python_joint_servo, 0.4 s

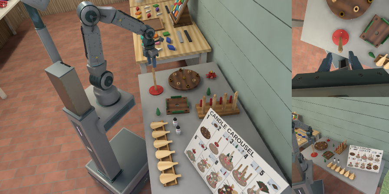R joints -3 1 -28 129 1 50 -9, 366 -141 233, 0 0 -100, -30 -95 0, 45. Torso joints 484. Base. Camera -507 -926 1027, 51 53 -67, 62 -78 -14
arm.servo_j([-0.053, 0.025, -0.494, 2.250, 0.019, 0.874, -0.152])
arm.gripper.move(0.045)
torso.move(0.484)
base.move(0.000, 0.000, 0.000)

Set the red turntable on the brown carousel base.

arm.servo_j([-0.030, 0.124, -0.491, 2.302, 0.091, 0.736, -0.225])
